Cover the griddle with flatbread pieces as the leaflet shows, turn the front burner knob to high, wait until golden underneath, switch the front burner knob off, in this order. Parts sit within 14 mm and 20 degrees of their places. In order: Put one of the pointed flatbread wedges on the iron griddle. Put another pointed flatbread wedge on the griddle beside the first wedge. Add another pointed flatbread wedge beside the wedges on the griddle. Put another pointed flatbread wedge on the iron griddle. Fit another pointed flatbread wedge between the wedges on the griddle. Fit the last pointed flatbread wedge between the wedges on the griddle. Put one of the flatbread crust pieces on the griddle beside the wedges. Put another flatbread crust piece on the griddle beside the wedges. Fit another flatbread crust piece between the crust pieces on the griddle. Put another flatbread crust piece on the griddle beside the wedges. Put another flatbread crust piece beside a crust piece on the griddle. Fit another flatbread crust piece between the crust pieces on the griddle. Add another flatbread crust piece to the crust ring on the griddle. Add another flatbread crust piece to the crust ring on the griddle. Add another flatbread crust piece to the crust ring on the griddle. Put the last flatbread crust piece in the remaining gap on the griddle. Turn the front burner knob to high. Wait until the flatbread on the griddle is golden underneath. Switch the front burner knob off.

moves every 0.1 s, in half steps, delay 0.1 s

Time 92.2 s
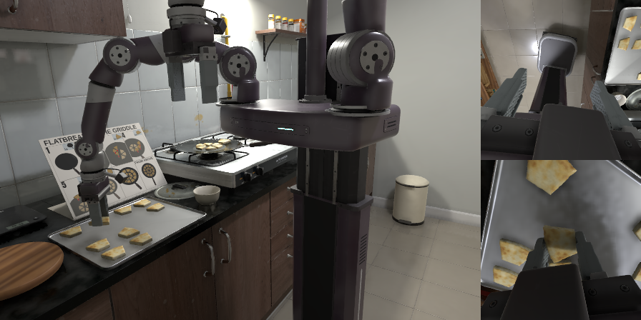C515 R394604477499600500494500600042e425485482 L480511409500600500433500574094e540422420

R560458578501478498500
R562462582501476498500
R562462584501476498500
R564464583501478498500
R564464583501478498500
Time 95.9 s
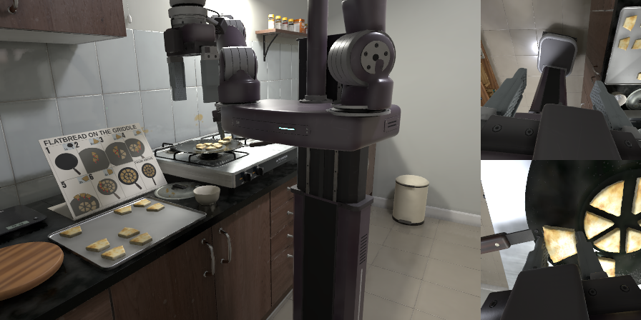C515 R486571605512599496406513532042e488459563 L480511409500600500433500574094e540421420

R501512494
R502528492
R504530493
R504524493
R503518495
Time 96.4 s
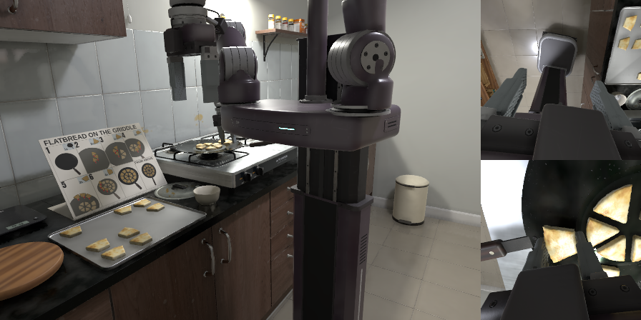C515 R486576604512599496406513532042e488463565 L480511409500600500433500574094e540421420

R502514496
R502508496
R502504496500502500510
R501500498500502500507
R499494497500500500500
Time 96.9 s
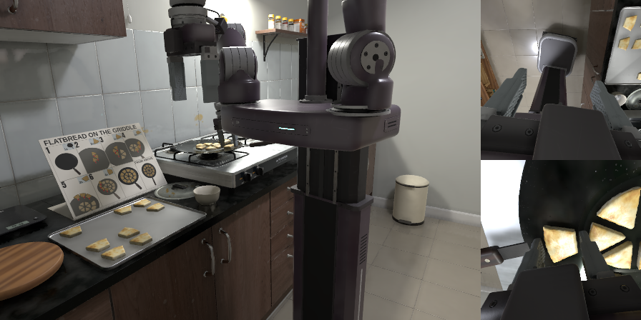C515 R487579603512599496406513533052e488465566 L480511409500600500433500574094e540421420

R497474496
R496454491502500501500
R486450467503502506500
R474458438503504511500
R465472417502506513500
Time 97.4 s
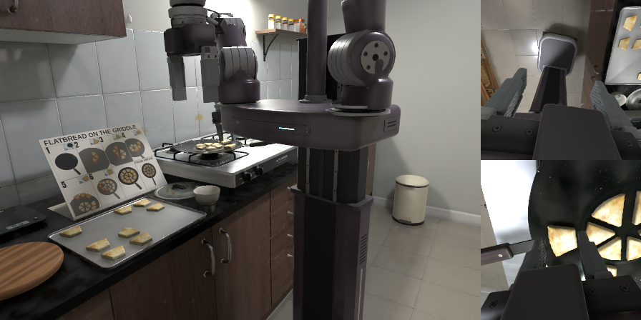C515 R484571599509600497406509534049e488458562 L480511409500600500433500574094e540421420

R459488405504506514508
R457498399503506511500
R458500397501506507500
R458500397500506504500
R458498397499506502500
